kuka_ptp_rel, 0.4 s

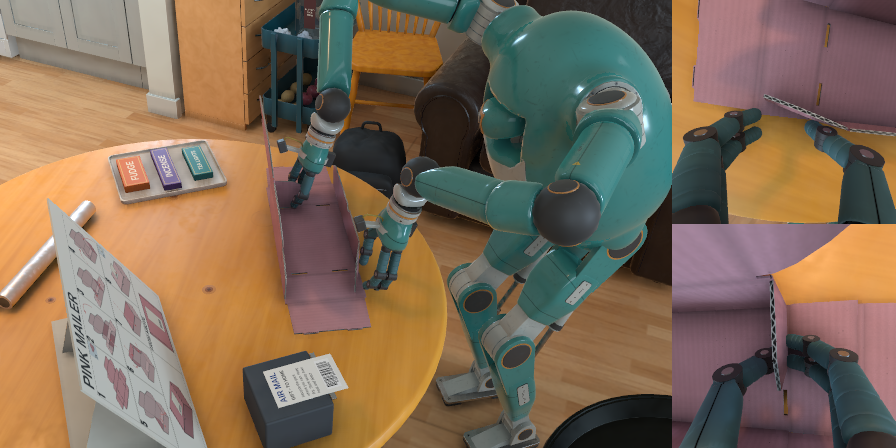R joints 124 51 -119 105 -110 44 9, 557 -112 19, 36 6 -93, -10 -99 -11, 0, tips 0 -6 144, 12 9 145, -12 8 141. L joints 98 73 -86 124 -115 62 -11, 483 175 40, 31 -12 -94, -5 -99 11, 47, tips 0 32 145, 12 -33 147, -12 -32 147. Torso joints 402. Base. Camera 892 1186 970, -25 -76 -60, -96 29 4

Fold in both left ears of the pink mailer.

R: PTP_REL {A1 -0.07, A2 -0.07, A3 0.01, A4 -0.03, A5 -0.04, A6 0.01, A7 0.06}
L: PTP_REL {A1 3.68, A2 -14.20, A3 -1.83, A4 -0.92, A5 -6.02, A6 11.89, A7 13.50}
L: GRIP(51.4)
L: SET_thumb({thumb_x 0.0, thumb_y 1.4, thumb_z 0.4})
